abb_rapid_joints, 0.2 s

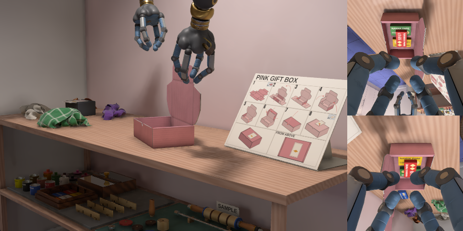R joints 63 88 -106 93 108 -59 -101, 712 -353 265, 9 40 -91, -54 79 29, 32, tips 0 -26 179, 25 0 179, 0 26 178, -26 0 178. L joints 28 84 -86 70 104 -80 -107, 805 46 368, -10 -40 -91, 83 46 -29, 32, tips 0 26 179, 25 0 178, 0 -26 179, -25 0 179. Torso joints 492. Base. Camera -233 -1665 373, 55 82 -15, 83 -56 0
T_ROB_R: MoveAbsJ [63.5,88.3,-106.3,92.6,107.8,-58.5,-100.7], vmax, fine, tool0;
T_ROB_R: g_MoveTo 31.8;
T_ROB_R: Set_thumb [0.0,-25.9,178.7];
T_ROB_R: Set_index [25.3,-0.3,178.7];
T_ROB_R: Set_middle [-0.2,25.5,178.5];
T_ROB_R: Set_ring [-25.7,0.1,178.5];
T_ROB_L: MoveAbsJ [27.5,83.8,-86.1,70.5,104.2,-80.0,-107.3], vmax, fine, tool0;
T_ROB_L: g_MoveTo 32.3;
T_ROB_L: Set_thumb [0.0,25.9,178.7];
T_ROB_L: Set_index [25.5,-0.2,178.5];
T_ROB_L: Set_middle [0.0,-26.0,178.8];
T_ROB_L: Set_ring [-25.3,-0.1,179.0];
Set_torso [491.8];
Set_base [0.0,0.0,0.0];

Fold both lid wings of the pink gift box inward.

T_ROB_R: MoveAbsJ [63.5,88.3,-106.3,92.7,107.7,-58.5,-100.5], vmax, fine, tool0;
T_ROB_R: g_MoveTo 31.6;
T_ROB_R: Set_thumb [0.0,-25.3,178.9];
T_ROB_R: Set_index [25.4,-0.3,178.6];
T_ROB_R: Set_middle [-0.2,25.6,178.5];
T_ROB_R: Set_ring [-25.8,0.0,178.4];
T_ROB_L: MoveAbsJ [27.5,81.3,-86.7,69.9,102.3,-78.7,-108.3], vmax, fine, tool0;
T_ROB_L: g_MoveTo 31.7;
T_ROB_L: Set_index [25.4,-0.2,178.5];
T_ROB_L: Set_middle [0.0,-25.9,178.8];
T_ROB_L: Set_ring [-25.6,-0.1,179.1];
